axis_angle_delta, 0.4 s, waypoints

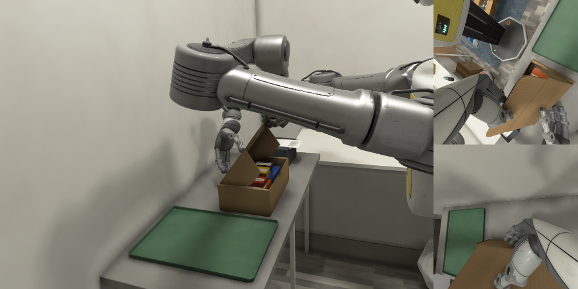R 664 -74 120, -64 64 -42, 59 6 -81, 78, tips 11 4 134, 25 98 136, 6 99 135, -12 100 132. L 543 -89 248, 63 -44 -64, 74 7 67, 0, tips 17 -41 134, 24 -55 136, 7 -55 136, -11 -53 131. Base. Camera 153 867 565, 48 -81 -34, -87 -48 -9

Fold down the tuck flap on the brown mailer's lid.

right position: 0.2 -0.2 -0.2; rotation: -0.24 -0.26 -0.93 0.6; gripper: 8.0; thumb: 0.0 -0.2 0.0; index: 0.0 0.0 0.0; middle: 0.0 0.0 0.0; ring: 0.0 0.0 0.0
left position: 0.2 0.1 -0.1; rotation: 0.09 -1.00 -0.01 3.5; thumb: 0.0 -2.8 -1.2; index: -0.2 1.2 -0.5; middle: -0.1 0.7 -0.4; ring: -0.1 0.5 -0.2
